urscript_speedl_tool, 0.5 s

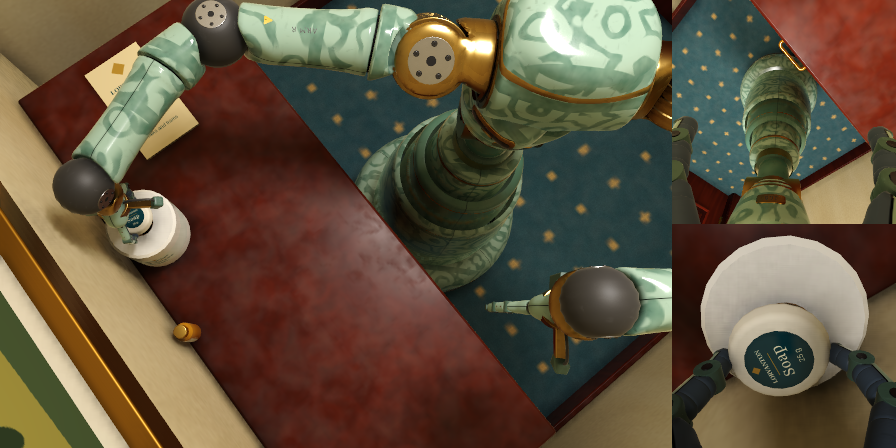R -290 824 182, 0 100 0, 13 0 -99, 46, tips 0 -31 96, 0 26 97. L 245 691 38, 0 100 0, -99 0 12, 83, tips 0 50 96, 0 -49 97. Camera 957, 1 98 21, 100 -1 0

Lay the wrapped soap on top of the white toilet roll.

speedl(in_tool([0.002, 0.005, 0.023, 0.00, 0.00, 0.00]), a=5) # right
rq_move(160) # right
set_thumb([0.000, 0.000, 0.000]) # right
set_index([0.000, 0.000, 0.000]) # right
speedl(in_tool([0.000, 0.000, 0.000, 0.00, 0.00, 0.00]), a=5) # left
rq_move(0) # left
set_thumb([0.000, 0.000, 0.000]) # left
set_index([0.000, 0.000, 0.000]) # left
